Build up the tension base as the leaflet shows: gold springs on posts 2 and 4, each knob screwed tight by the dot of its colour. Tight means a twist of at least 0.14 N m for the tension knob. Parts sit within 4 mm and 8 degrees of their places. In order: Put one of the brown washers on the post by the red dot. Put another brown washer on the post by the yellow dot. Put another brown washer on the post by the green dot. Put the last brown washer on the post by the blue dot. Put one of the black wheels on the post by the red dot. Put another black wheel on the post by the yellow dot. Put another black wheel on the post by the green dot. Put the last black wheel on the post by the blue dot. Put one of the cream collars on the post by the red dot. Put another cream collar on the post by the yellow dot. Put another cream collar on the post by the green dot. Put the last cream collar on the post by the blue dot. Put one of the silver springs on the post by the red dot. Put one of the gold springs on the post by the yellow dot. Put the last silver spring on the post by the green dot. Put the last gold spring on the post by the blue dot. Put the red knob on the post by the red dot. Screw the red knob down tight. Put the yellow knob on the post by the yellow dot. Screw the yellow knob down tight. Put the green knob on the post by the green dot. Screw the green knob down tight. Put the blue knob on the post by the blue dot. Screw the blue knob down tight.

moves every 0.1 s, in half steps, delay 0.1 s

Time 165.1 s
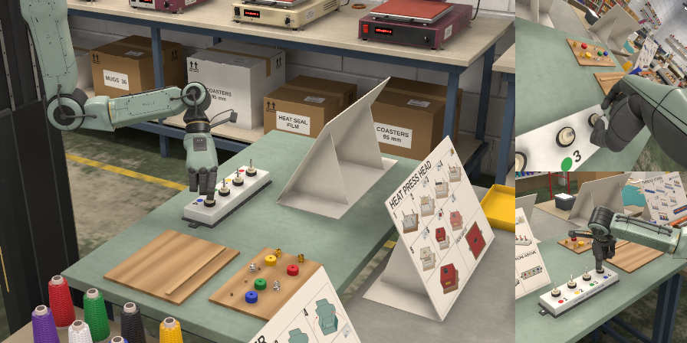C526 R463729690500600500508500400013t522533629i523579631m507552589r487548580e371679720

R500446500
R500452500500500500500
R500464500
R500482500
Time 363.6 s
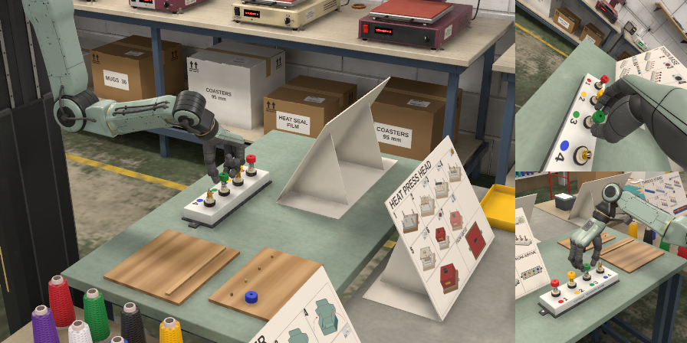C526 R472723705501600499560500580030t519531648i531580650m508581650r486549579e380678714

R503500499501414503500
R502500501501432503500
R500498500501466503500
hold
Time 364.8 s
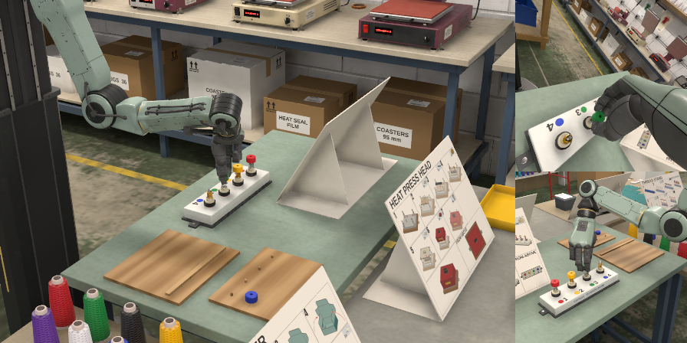C526 R472723706500600500502500600022t519535649i531576650m509577650r486549579e398673707

Rt501509498i499493499m499493498r500500496
R500500500500504500500t501510497i499493498
R498500499500520500500t501511497i499492497m499493497
R499500497498552499500i499493498r500500497
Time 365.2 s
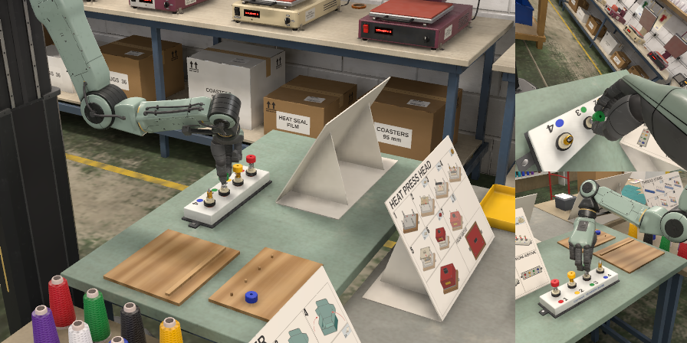C526 R472723706499600500504500600019t519537648i531575650m508575650r486549576e397673707

R498500499498576499500r500500497
R498498499501584498500m500494498r500501497
R498500499501584498500r500501497
R498500499498584499500
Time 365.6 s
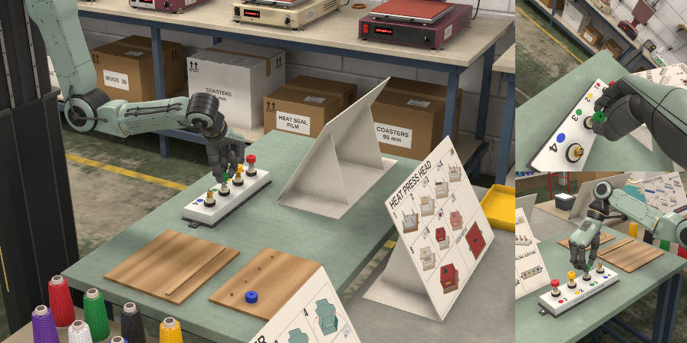C526 R472723706499600500552500585019t518537648i531575650m508575650r486549573e384677712

R498500499498580499500r500501497
R498500499499572497500
R497500501499568497500
R497498501498564499500r500501498
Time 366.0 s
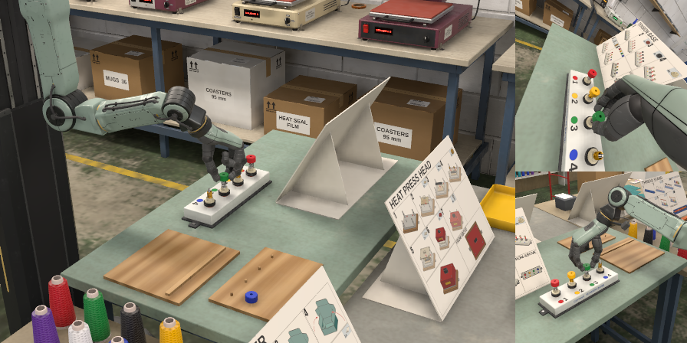C526 R472723706499600500591501541019t519537648i531575650m508575650r486550569e368679719

R498498499498558499500
R498500499499554497500
R497500501498554499500
R497498501500554500500
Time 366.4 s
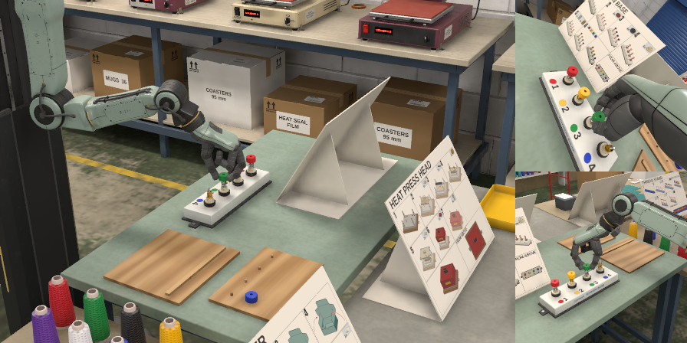C526 R472723706500600500600500497019t519537648i531575650m508575650r486551567e359679722

R499500502500554500500
R499500502500554500500
R499498502500554500500
R499500502499556502500
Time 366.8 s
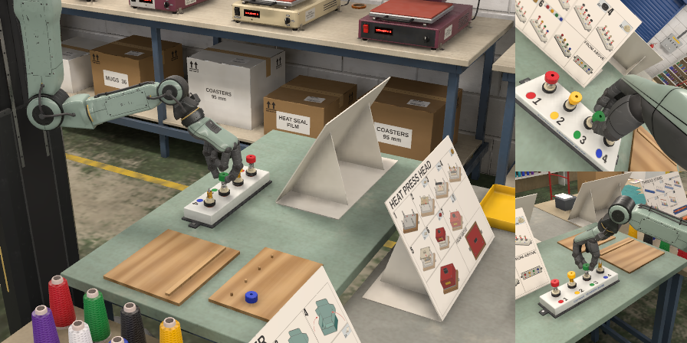C526 R472723706500600501590500457019t519537648i531575650m508575650r486551567e358679721

R499500502499560502500
R499500502499564502500
R499500502499570502500
R501500503500576500500
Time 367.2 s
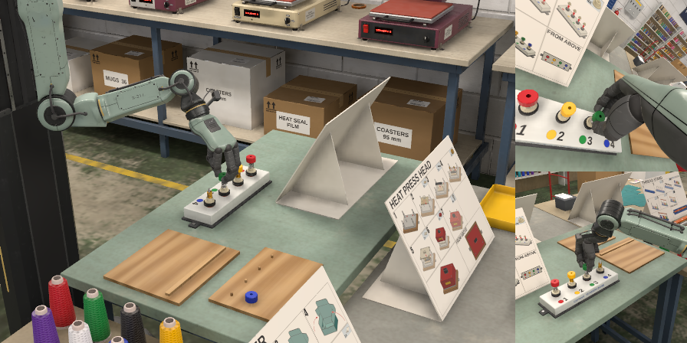C526 R472723706500600500561500421019t519537648i531575650m508575650r486551567e365679720

R501500503502582501500
R502498501501584503500
R502498501501578503500
R501498503501548503500
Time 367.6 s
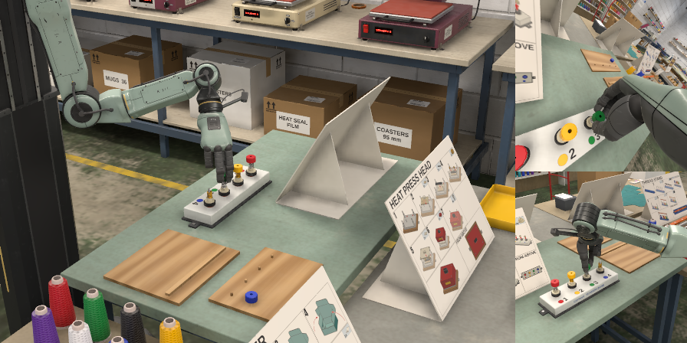C526 R472723706501600500504500400019t519537648i531575650m508575650r486551567e382678723

R499498502501516503500
hold
hold
R500500500t501507498i499494498m500495498
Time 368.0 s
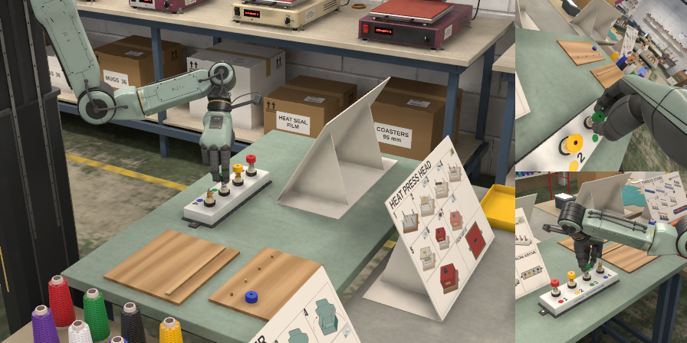C526 R472723706500600500482500402019t519537648i531575650m508575650r486551567e389677724

R500500500502496501500t500502499i500498499m500499499
Rt499500500i500501500m500501500
R499500502500496500500t500499500
R499500502500496500500i500501500m500501500
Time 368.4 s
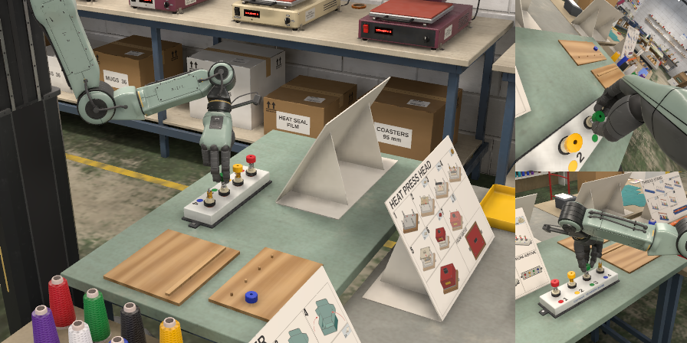C526 R472723706500600500484500401021t519536648i532576650m508576650r486551567e389677724

R500500500500490500500t500499500i500501500m500501500
R500500500500462500500t500497500i500503500m500503500
R499500502501430498500t500496500i499504500m500504500
R497500501501418498500t500498500i500503500m500504500
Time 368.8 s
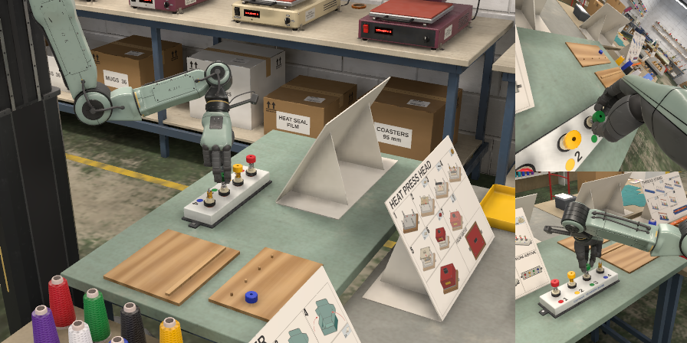C526 R472723706499600500498500400024t519534648i532578650m508578650r486551567e385678723

R496500498501418498500i500501500
R497498496499424497500i500501500m500501500r500498505
R498498499499428497500t501499501r500499506
R500500500501434498500m500499500r500500508
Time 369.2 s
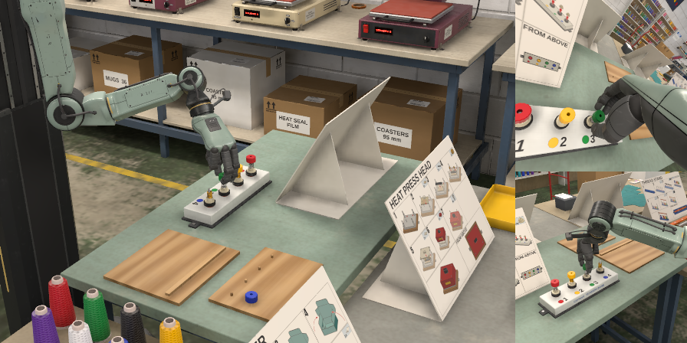C526 R472723706499600500555501417030t519532648i531581650m508582650r486551568e368679720

R499500497501440498500r500499507
R499500497499444497500i500499500
R499500497499444497500r500498503
R499500497501446498500r500499502
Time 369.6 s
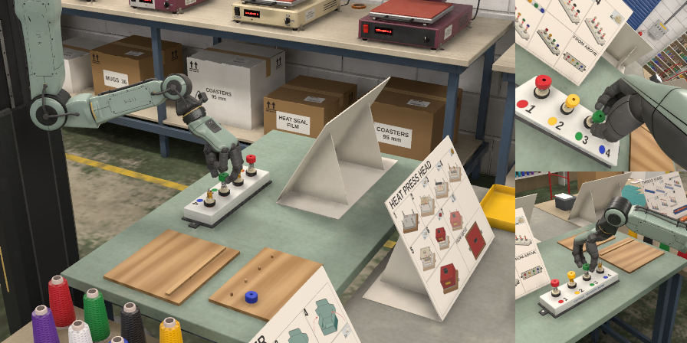C526 R472723706499600500587501451031t519531649i531582650m508581650r486549578e359679720

R501498498501448498500
R500498500501448498500
R501500498500446500500
R501500498500446500500
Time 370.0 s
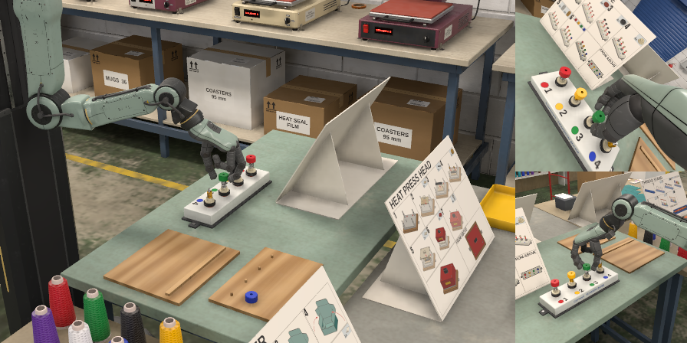C526 R472723706500600500600500491031t520531649i531581650m508581650r486548580e358679722

R501500498502444501500
R499500497502440501500
R501500498500436500500
R501500498500430500500
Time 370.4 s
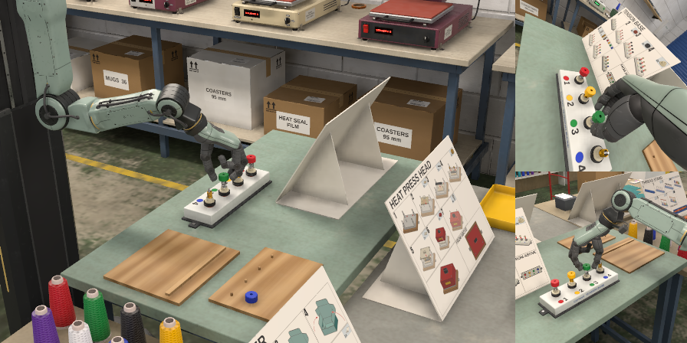C526 R472723706500600500594500534030t520531649i531581650m508581650r486548580e365679720

R501500498499424502500
R502500496501418503500
R504500497501416503500
R503500499501416503500
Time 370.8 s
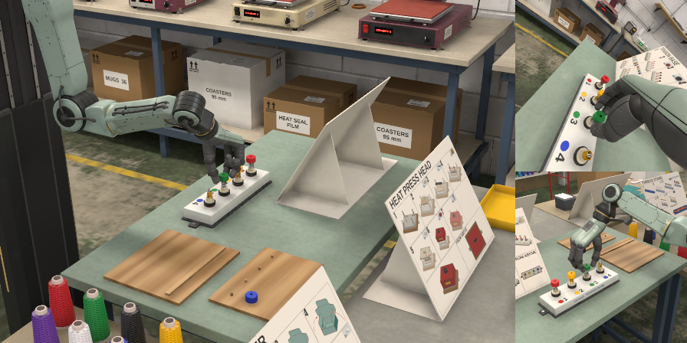C526 R472723705501600500560500580030t520531649i531581650m508581650r486548580e380678713

R502500501499414502500
R502498501499430502500
R500498500500466504500
hold
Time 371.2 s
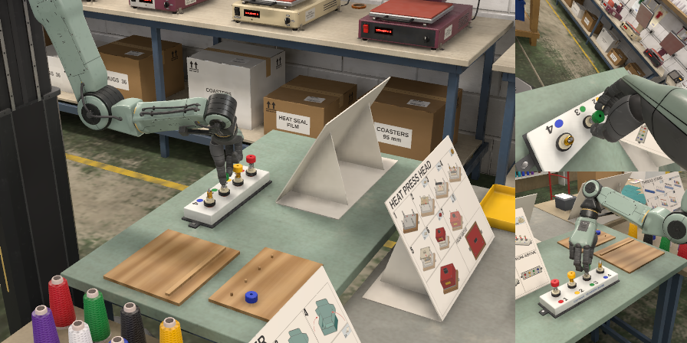C526 R473723705501600500504500600030t520531649i531581650m508581650r486548580e397674707

R497500501499500502500
hold
Rt500504500i500496500m500496500
R500502500500502500500t500506500i500494500m500494500
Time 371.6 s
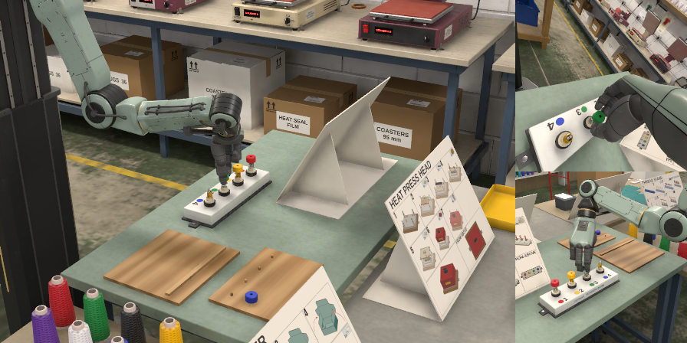C526 R472723705500600500500500600030t520531649i531581650m508581650r486548580e398673707

R500502500500504500500t500506500i500494500m500494500
Rt500506500m500498500
R499500497500502500500t500504499i499497499m500498499
R501500498500504500500t501508497i499495498m500496498r500501498
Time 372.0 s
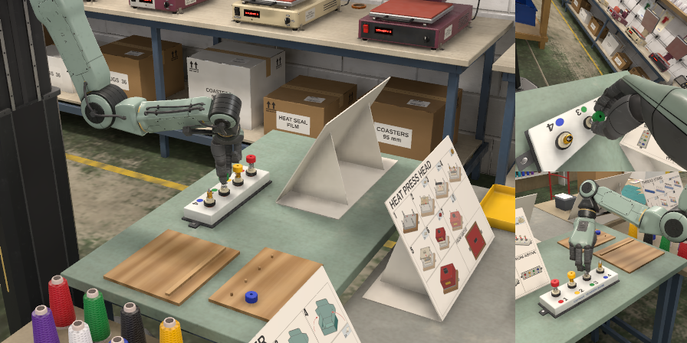C526 R472723706500600500502500600021t520536650i531576651m508576651r486548580e398673707

R500500500500504500500t501512496i499492498m500493497r500500496
R500500500500504500500t501512496i499492498
R500500500500518500500t501508498i499495498m500495498r500500496
R498498499500552500500r500500497
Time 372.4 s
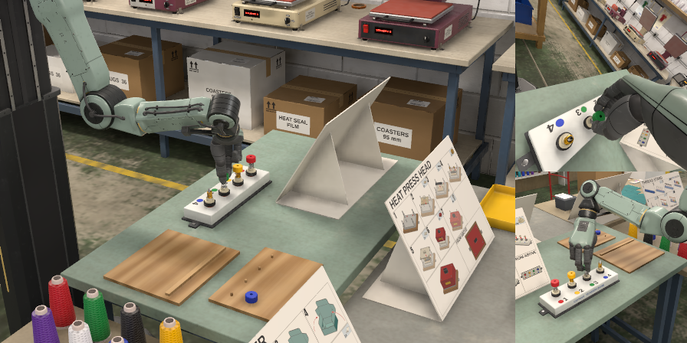C526 R472723705500600500505500600019t520537649i531575650m508576650r487548576e397674707

R498498499500576500500r500500497
R498498499500584500500t501509498r500501497
R497498501499584497500t502510498i499494499m500495498r500501497
R497500501499582497500t502511497i498493499m500494498r500501497
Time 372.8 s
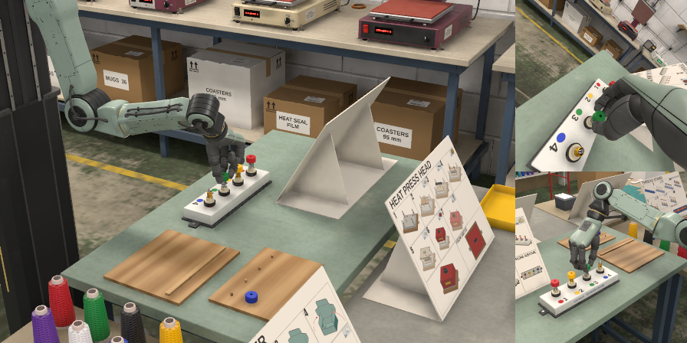C526 R472723705499600500552500585019t519537648i531576650m508576650r486549572e384677712

R497498501498580499500t502512497i498493498r500501497
R498498499498574499500
R500500500499568497500r500501498
R499498502499562497500r500502499
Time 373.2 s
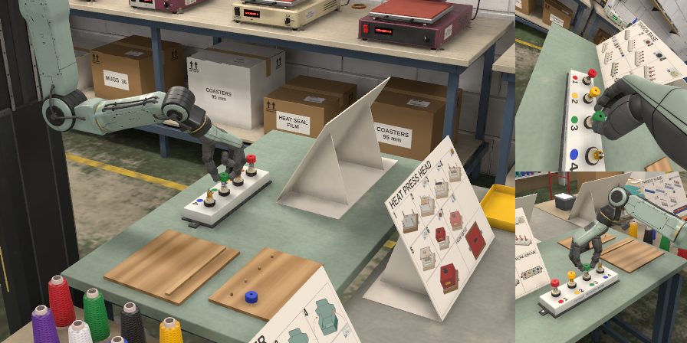C526 R472723706499600500591501541019t519538649i531576650m508576650r486550569e368679719

R497498501498556499500
R500500500500554500500
R500498500500554500500
R499498502498554499500
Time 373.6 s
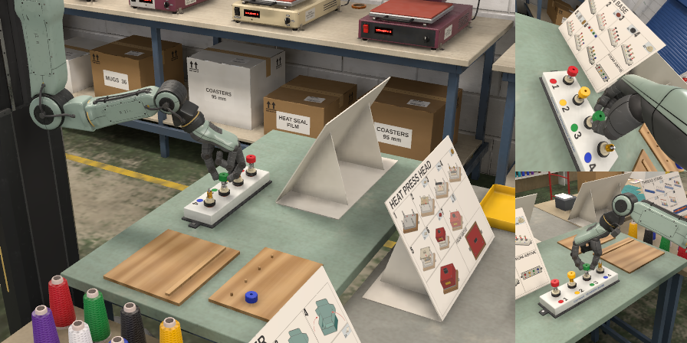C526 R472723706499600501600501497019t519538649i531576650m508576650r486552567e359679722

R499498502498552499500
R500498500500554500500
R500498500500556500500
R499498502500556500500
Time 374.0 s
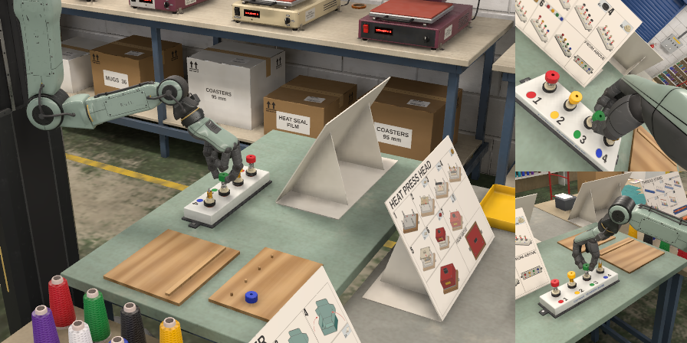C526 R472723706500600501590500457019t519538649i531576650m508576650r486552567e358679721

R499500502500558500500
R500500500499564502500
R502498501499570502500
R502498501500576500500
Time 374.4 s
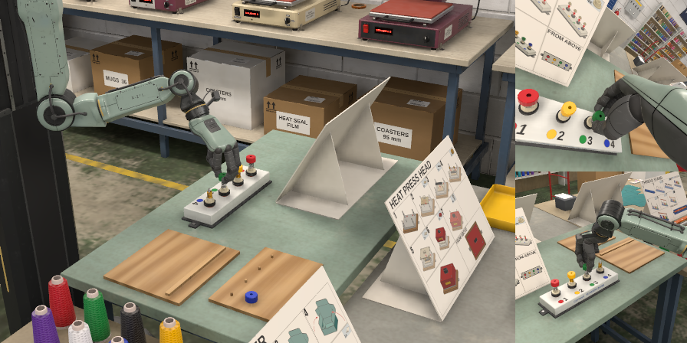C526 R472723706500600500561500421019t519538649i531576650m508576650r486552567e365679720

R502498501502582501500
R502498501501584503500
R502498501501578503500
R502498501501548503500
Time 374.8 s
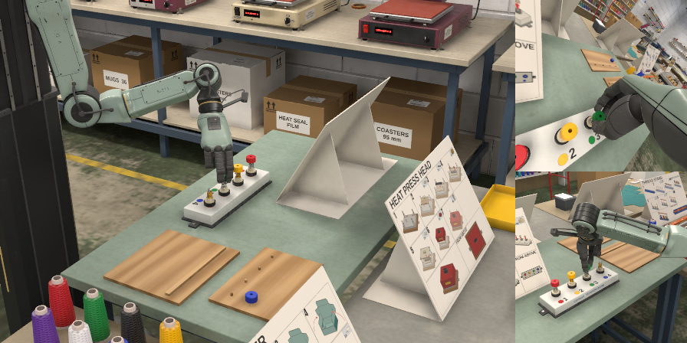C526 R472723706501600500504500400019t519538649i531576650m508576650r486552567e382678723

R500498500501516503500t503511497m499493497
hold
R499498502500500500500
hold
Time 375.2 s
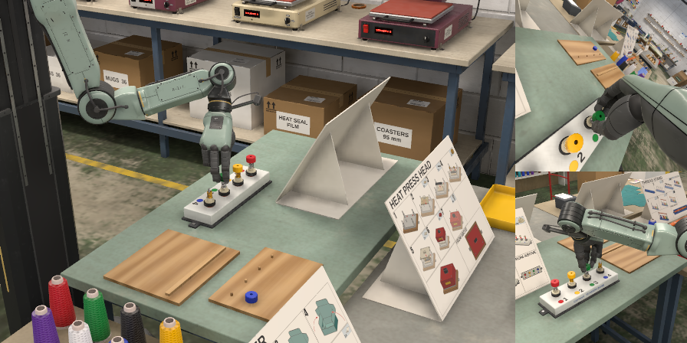C526 R472723706500600500483500402019t520537649i531576650m508575650r486552567e389677724

R500498500
Rt502509498i499494499m500496499
R500498500500498500500t501503499i500498499m500499499
R500500500t500499500i500501500m500501500
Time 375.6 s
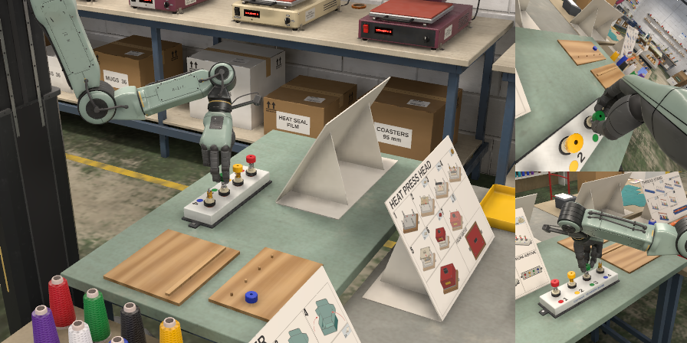C526 R472723706500600500483500402019t520537649i531576650m507575650r486552567e389677724

R500500500500498500500
R500500500500496500500t500499500i500501500m500501500
R500500500500496500500i500501500m500501500
R499500502500490500500t500497500i500503500m500503500
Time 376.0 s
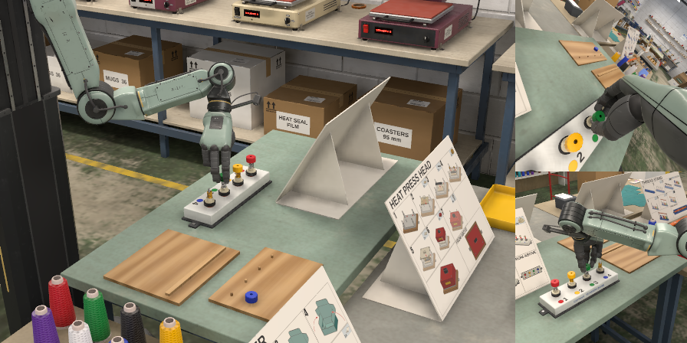C526 R472723706500600500485500401023t520536649i531578650m507577650r486552567e389677724

R497500501500462500500t500496500i500504500m500505500
R498500499500432500500
R496500498501418498500i500501500m500502500r500499502
R496500498501418498500m501500500r500498506
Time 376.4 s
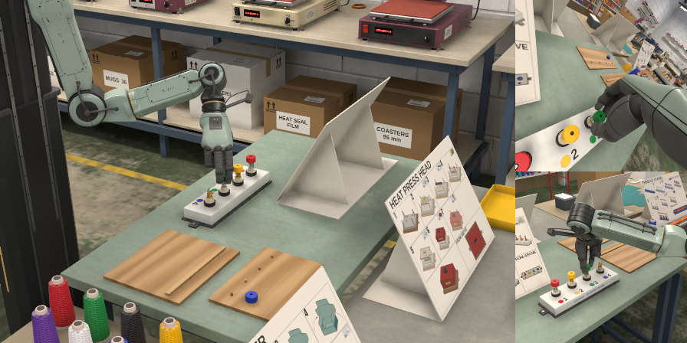C526 R472723707499600500513500401030t520532649i531582650m507582650r486552567e380678722

R496498498501424498500r500499506
R498500499499428497500r500499507
R498500499499434497500r500499506
R498500499501440498500r500498505
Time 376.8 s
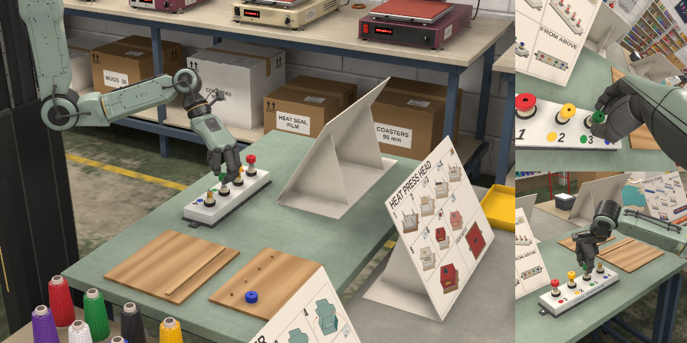C526 R472723706499600500566501425031t520532649i531581650m508582650r486550574e364679720

R498500499501444498500
R499500497501444498500
R499500497501446498500
R501498498501448498500
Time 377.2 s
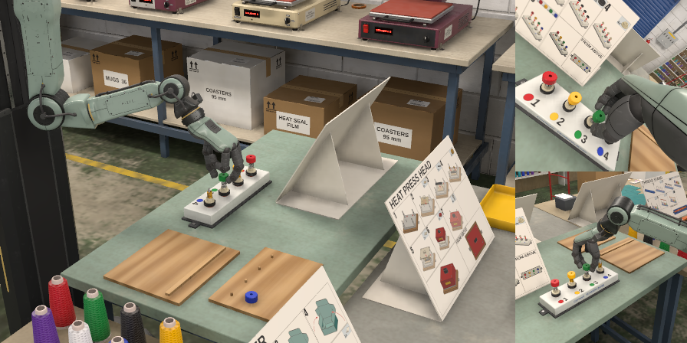C526 R472723706499600500592501461031t520532649i531581650m508582650r486548579e358679721

R501500498500448500500
R501500498500446500500
R501500498501446498500
R499500497500446500500
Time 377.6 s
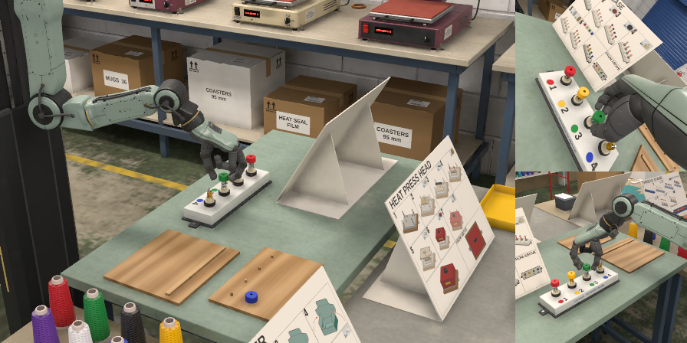C526 R472723706500600500600500502031t520532649i531581650m508582650r486548579e360679722

R499500497500440500500
R501500498500436500500
R501500498501432503500
R501500498501426503500
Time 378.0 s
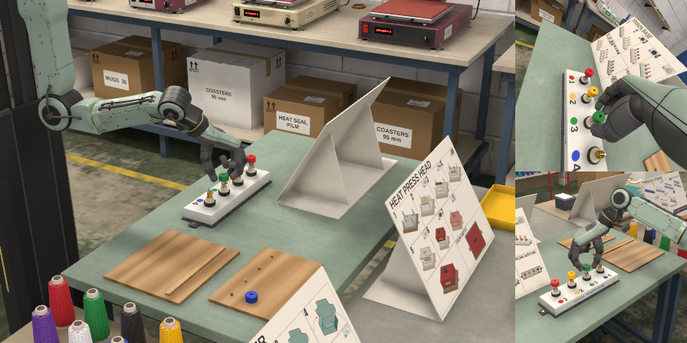C526 R472723706501600500589500546031t520532649i531581650m508582650r486548579e368679719

R501500498499420502500
R501500498499418502500
R503500499501416503500
R503500499501414503500
